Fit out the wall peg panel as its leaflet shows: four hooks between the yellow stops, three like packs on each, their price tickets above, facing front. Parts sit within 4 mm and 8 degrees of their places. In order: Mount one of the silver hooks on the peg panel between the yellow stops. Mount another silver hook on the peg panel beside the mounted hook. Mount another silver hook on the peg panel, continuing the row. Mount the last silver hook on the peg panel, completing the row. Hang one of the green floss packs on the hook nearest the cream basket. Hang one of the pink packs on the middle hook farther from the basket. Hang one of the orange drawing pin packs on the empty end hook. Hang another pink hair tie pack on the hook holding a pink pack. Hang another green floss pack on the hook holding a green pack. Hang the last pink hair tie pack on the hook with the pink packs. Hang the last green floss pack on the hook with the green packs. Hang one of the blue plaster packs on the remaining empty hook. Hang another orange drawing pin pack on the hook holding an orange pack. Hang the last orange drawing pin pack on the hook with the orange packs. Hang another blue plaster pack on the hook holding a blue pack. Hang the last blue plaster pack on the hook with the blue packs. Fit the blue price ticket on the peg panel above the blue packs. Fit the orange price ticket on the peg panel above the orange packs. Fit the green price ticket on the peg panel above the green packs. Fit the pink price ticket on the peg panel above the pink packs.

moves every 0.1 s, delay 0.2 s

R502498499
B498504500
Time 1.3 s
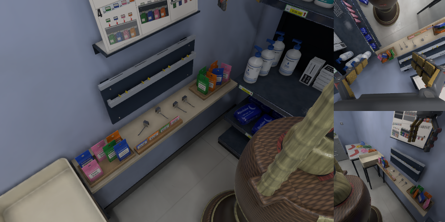C550 R561593450500600500404500471132e599503353

B494513500
B491521500
B490524500
B491520500
B495511500
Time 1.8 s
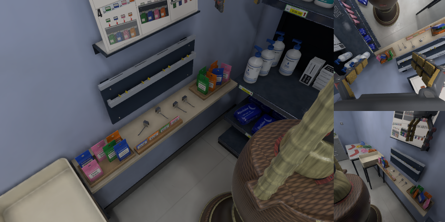C550 R557593445500600499404500471132e595503349

hold
hold
hold
R499498496
hold
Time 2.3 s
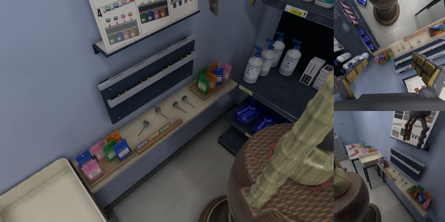C550 R554593443500600499404500472132e590503346

hold
hold
hold
hold
hold
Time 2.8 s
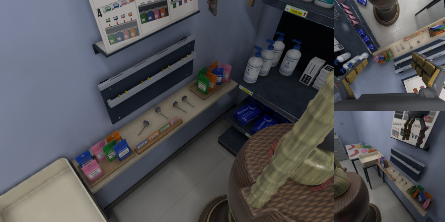C550 R552593442501600500404500471132e590503346

R501500498
R501504498e498506503
R501508499e498512503
R502512499e498516503
R502515500e499518503
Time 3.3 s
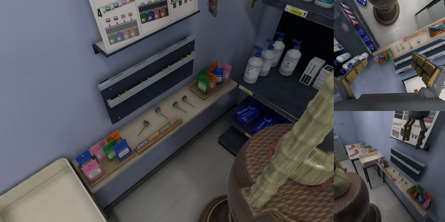C550 R553594442501600500404500471132e590504346

R502519499e498520503
R502523499e498521504
R502524499e498521504
R502521499e498521504
R501518499e498521503
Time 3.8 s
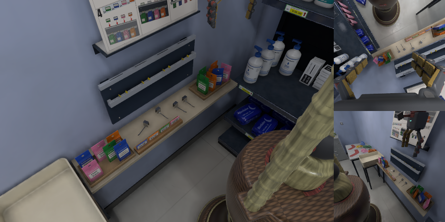C550 R553606442501600499404500471132e590514346

R501518499e499521503
R502519500e498521503
R502519500e498521504
R502518499e498521503
R501519499e499521503
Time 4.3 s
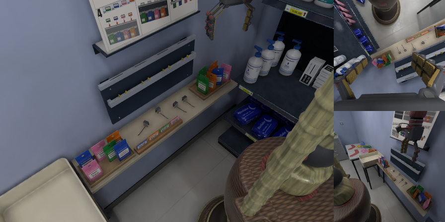C550 R553618442501600500404500471132e590525346

R501519499e499521503
R502518499e499521503
R502519499e499521503
R502519499e498521503
R501518499e498521503
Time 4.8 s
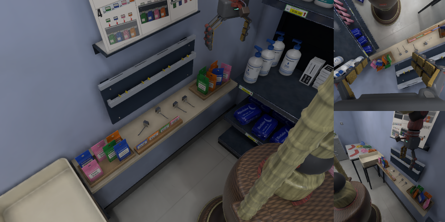C550 R553629442501600499404500471132e590536346

R501519500e498521503
R501519500e498521503
R502518499e499521503
R502519499e499521503
R502519499e499521503
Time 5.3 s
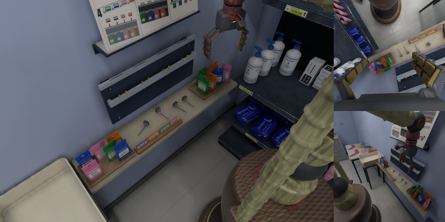C550 R553639442501600499404500471132e590547346

R501519499e498521503
R501519499e499521503
R501519499e499521503
R502518500e499521503
R502518500e499521503
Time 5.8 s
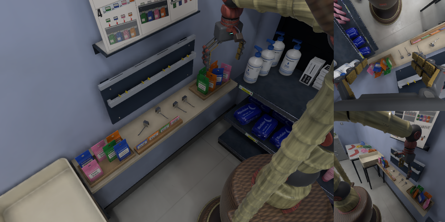C550 R553651442501600499404500471132e590558346

R502519499e499521503
R501519499e499521503
R501519499e499521503
R501518499e499521503
R501517499e499521502
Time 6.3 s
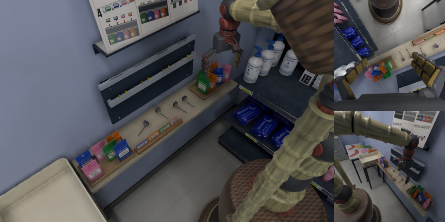C550 R553662442501600499404500471132e590569346

R501514500e499520502
R502511500e499518502
R502507499e499512502
R501503499
hold
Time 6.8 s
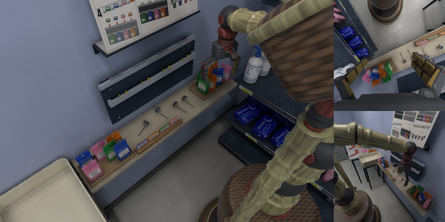C550 R553670442501600500404500471132e590580346

hold
hold
hold
R501500500500500500460
R497507503502498502460
R491515506505495503460
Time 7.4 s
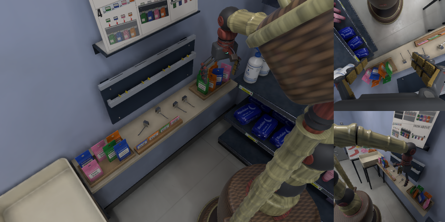C550 R553671442501600499404500471132e590581346

R484526510508493505500
R478535514511491507460
R475540517512489508460
R474540517513488509460
R474540517513488509460
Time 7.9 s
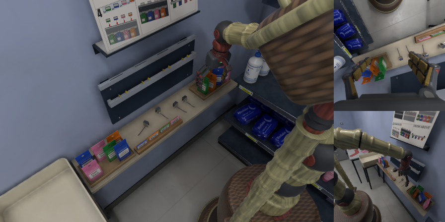C550 R544685448493599512408498460113e589582348

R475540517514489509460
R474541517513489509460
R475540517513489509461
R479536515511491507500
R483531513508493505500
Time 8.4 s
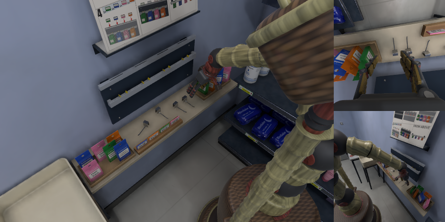C550 R530708459475592531419498441067e585587355

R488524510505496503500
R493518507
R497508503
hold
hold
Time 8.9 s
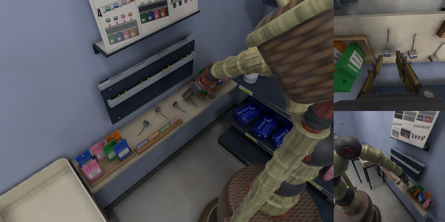C550 R523722465468587537425500434042e579594366

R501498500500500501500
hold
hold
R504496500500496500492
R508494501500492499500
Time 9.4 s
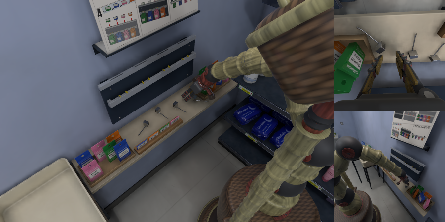C550 R523722466467587538425500434042e579595366

R512492502499488499500
R515491503499484499500
R517490504499481498500
R517490504499481498500
R517490504499481498500
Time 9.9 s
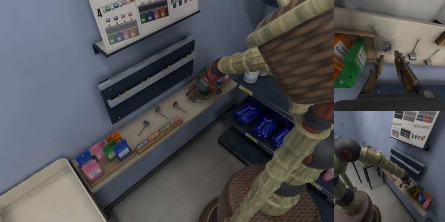C550 R527720466462587531437500422034e583596366

R517490504499481498500
R515493504499482498500
R512498504499484498500
R504507503500489499500
R496514502500495500500
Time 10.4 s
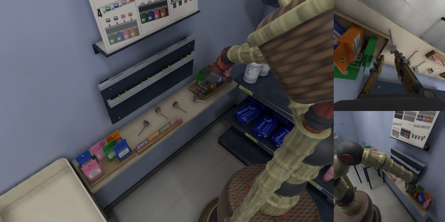C550 R536715468457589513472500404034e586597372

R495511499
hold
hold
hold
hold
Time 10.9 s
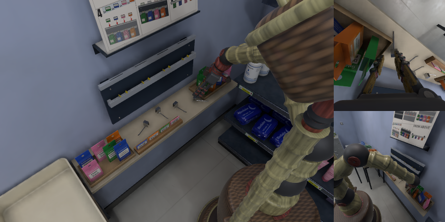C550 R535720469457590509479500402034e585600377

R501499500
R502498500
hold
hold
R501498499
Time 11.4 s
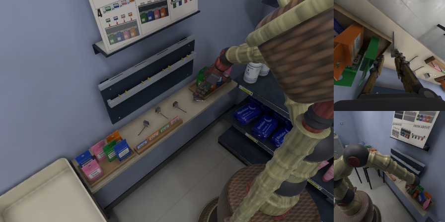C550 R536720469457590509479500402034e585600377

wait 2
R501499499501499502508
R500499499501499504500
R500499498501499504500
R501499498500499504500
R501499499500499503500
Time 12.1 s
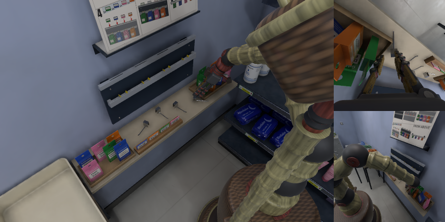C550 R535720469454588510480500402034e586600376

hold
hold
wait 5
R501498498
hold
hold
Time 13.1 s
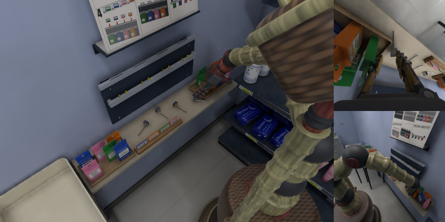C550 R535720469451587510481500402042e587601377

hold
R502498495500499498492
R504497492500498496500
R504496490500498496500
R504497490499499496500
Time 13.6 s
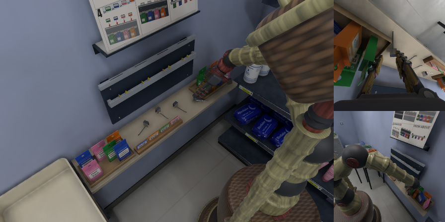C550 R535720468451587509481500402042e587600376

R503498494499499497500
hold
hold
hold
hold
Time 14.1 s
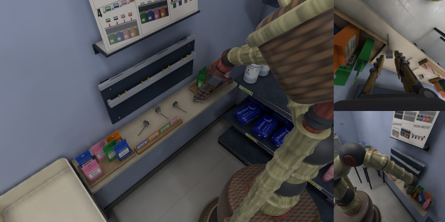C550 R537719464457590507484500401034e586599374

hold
R498503500
R495508500500500500484
R495511500
R496509499
R498504499
hold
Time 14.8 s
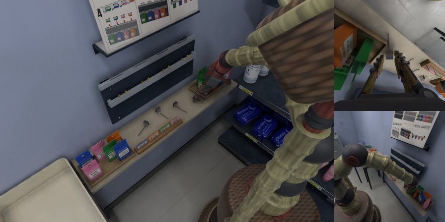C550 R535723465457590507484500401034e585600376

hold
hold
hold
hold
R501489499500500500490
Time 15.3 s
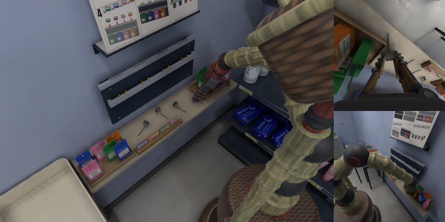C550 R534724465457590507484500401026e584601376

R501480499
R499480499
R497484499500502501500
R495477500501506502500
R496465499501510502500
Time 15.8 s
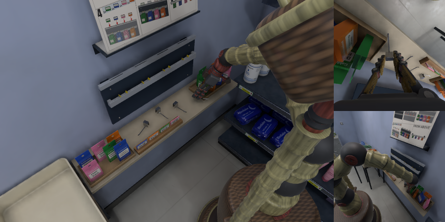C550 R534719465457590507484500401026e585599374

R495453498501513503500
R494446498501515504500
R494443500501516504500
R494444500501516504500
R494444500501516504500
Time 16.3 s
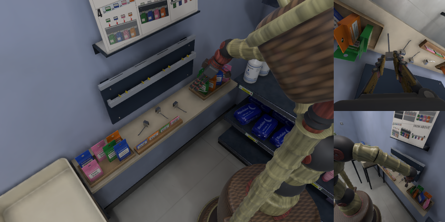C550 R531702465456588516467501406025e587592361

R494443499501517504500
R494443499501517504500
R494445499501516503500
R495452500501514503500
R496462500501511503500
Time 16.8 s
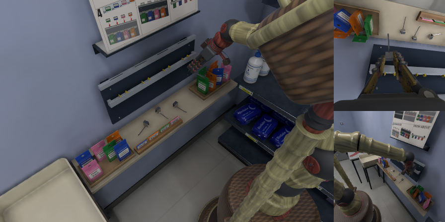C550 R526669465458584534437500422025e591585345

R494479501501506502500
R492492504
R490501508500501500500
R490503510
R494502506
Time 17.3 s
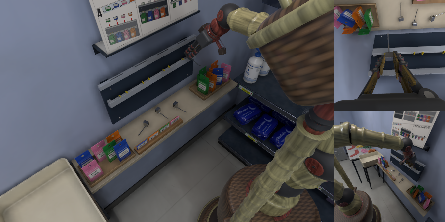C550 R523653465462582542425499434025e591583341

hold
hold
hold
hold
R501503501
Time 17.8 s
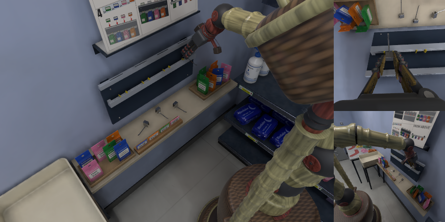C550 R520655469462582543425499434025e590583344

R501507502
R500507502
R499503502499500499500
R498500501498500497500
R499500501496500496500
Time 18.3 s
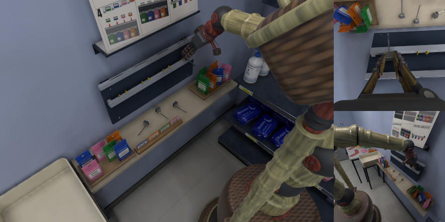C550 R519657470462582542425499434025e589584346

R499501501495500496500
R500500502495500495500
R500501501496500496500
R500501501497500497500
R501499500
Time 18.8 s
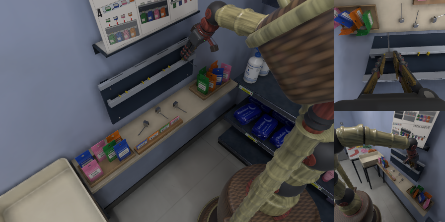C550 R518658471469588535424500434025e586585352

hold
R502498499500500500500
hold
hold
R501499500500500500510
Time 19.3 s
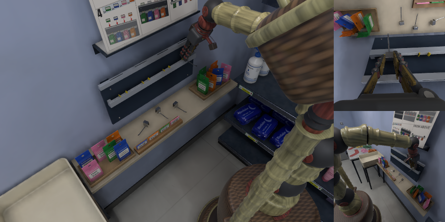C550 R518659471471590533424500435025e584585354

R501499499
R501499499
hold
hold
hold
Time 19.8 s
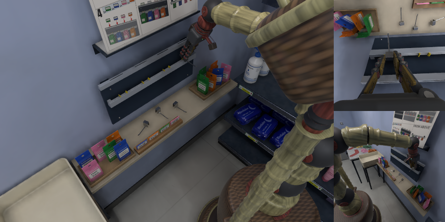C550 R518659471472590532424500435026e584585355

hold
hold
R504489496
R506481489501499501507
R501480474502496502500
R493488461502494502500
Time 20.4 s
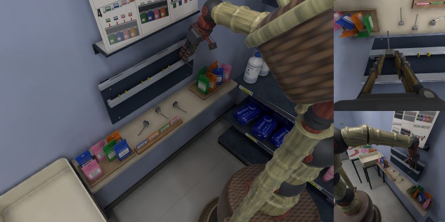C550 R518659471472590532424500435036e584585354

R488504459502493502500
R488521466501494502500
R493538480501496502500
R498549491
R500554495500498501500
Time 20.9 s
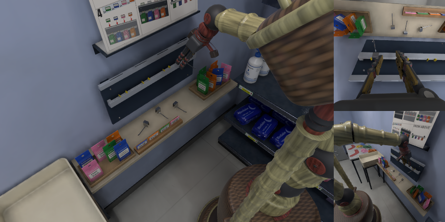C550 R513657454466588533431500428043e590583341

R500553495
R500553495500499501500
R500553496
R501553496501499500500
R500552496501498501500
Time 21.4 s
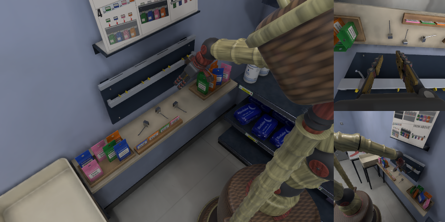C550 R512683451464587533433500426043e588586344

R498548498
R497541501
R495530503
R494520504
R497509503
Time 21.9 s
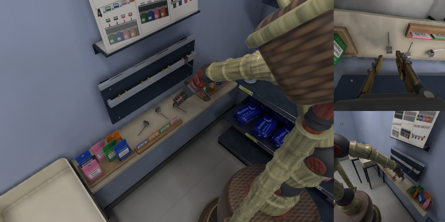C550 R510714449462587532435500424043e581592354

hold
hold
hold
R498504502
R495509504500500499475
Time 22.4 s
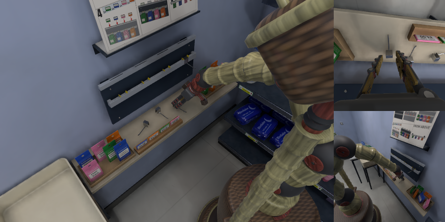C550 R508719451462587533435500424043e579595358

R495511504
R496508503
R499504501
hold
hold
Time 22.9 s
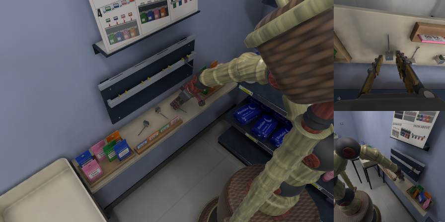C550 R506724453463587532435500424040e576597362

hold
hold
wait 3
R501497500
hold
hold
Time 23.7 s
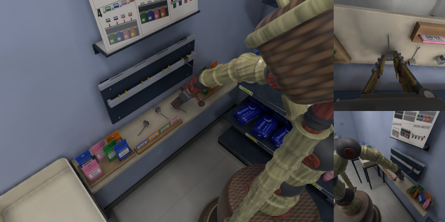C550 R506725453463587533435500424026e576597362

hold
R501490499
R501479498
R501465496501501501500
R501456495501502502500
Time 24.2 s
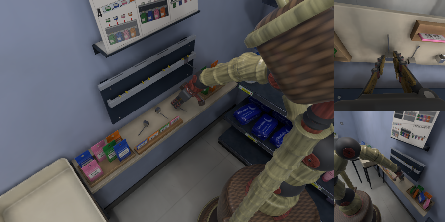C550 R506723453463587533435500424026e576596361

R500450493501502502500
R499449492502502502500
R499449491502503502500
R499448491501503502500
R500447492501502502500
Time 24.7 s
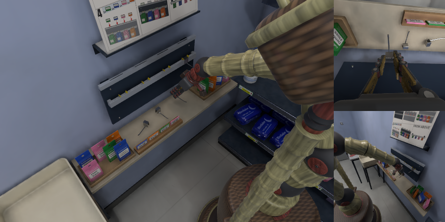C550 R505698450461584537432501427026e583589349

R500448492501502503500
R499448491502503503500
R499449491502503502500
R499451492502503502500
R499455494501502502500
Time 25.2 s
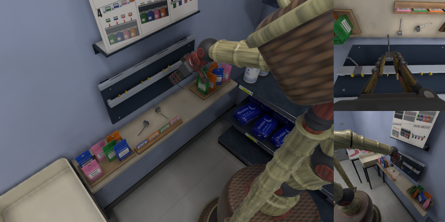C550 R504673446460582541429500430026e592584336

R498467497501502502500
R495481502501502502500
R492493507501502502500
R490499511501501502500
R489502512501501501500
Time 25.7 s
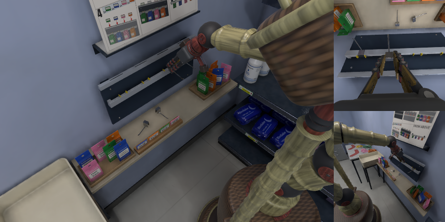C550 R502653444459579546425500434026e595582331

R491502510
R495500505
hold
R502498499
hold
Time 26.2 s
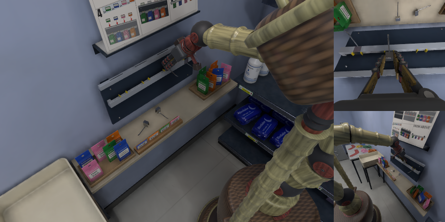C550 R497655450459579547424500435026e591582337

hold
hold
hold
R502499499
hold
hold
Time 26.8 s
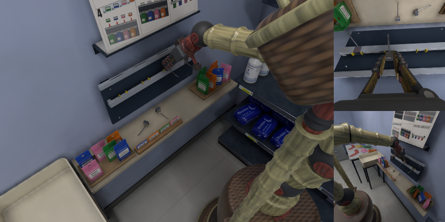C550 R497655450459578547424500435026e591582337

hold
R500502500
R500506500501500500500
R499507501
R498503502500500499500
R499500502497500497500
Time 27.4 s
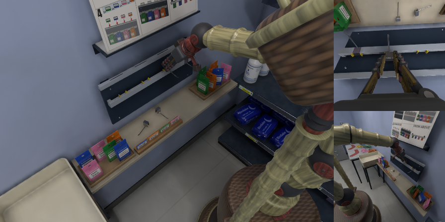C550 R497657450460578547424500435026e590583337

R500499502496500496500
R500500502495500496500
R500500501495500495500
R500501501496500496500
R500500500497500497500
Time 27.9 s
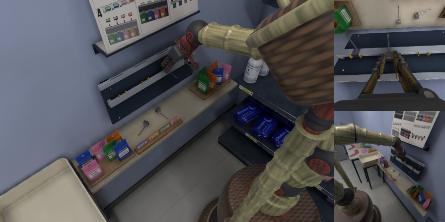C550 R496659451464583542424500435026e587583341

hold
hold
hold
R501499500500500500510
R501500500
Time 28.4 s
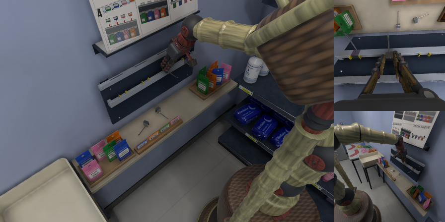C550 R496659451468587538424500435026e584583344

hold
hold
hold
hold
hold
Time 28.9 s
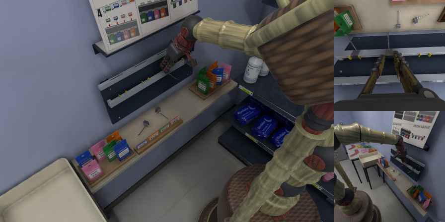C550 R496660452468587538424501435033e584583345

hold
R505490496
R510483491500500500506
R519481481
R527486473
